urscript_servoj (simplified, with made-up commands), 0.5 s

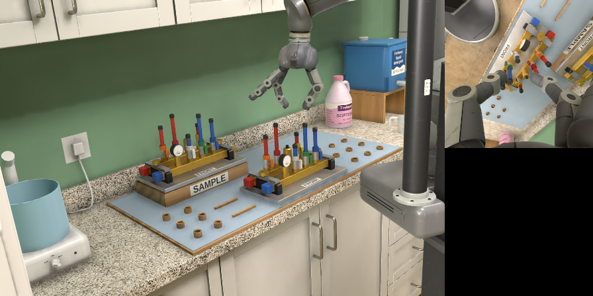R joints 22 -11 50 113 -12 82 -54, 392 237 1175, 6 8 -100, 57 82 10, 40, tips 0 -33 176, 30 125 156, 0 30 178, -30 122 159. Torso joints 751. Camera -887 789 1502, 92 -23 -31, -27 -96 -9
servoj([0.3811, -0.1913, 0.8661, 1.9803, -0.2063, 1.4249, -0.9510])
rq_move(188)
set_thumb([0.000, -0.033, 0.176])
set_index([0.030, 0.125, 0.156])
set_middle([0.000, 0.030, 0.178])
set_ring([-0.030, 0.122, 0.159])
set_torso([0.751])

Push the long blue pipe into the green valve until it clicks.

servoj([0.3466, -0.2195, 0.9027, 1.9886, -0.1847, 1.4317, -0.8911])
rq_move(187)
set_index([0.030, 0.124, 0.157])
set_ring([-0.030, 0.125, 0.156])
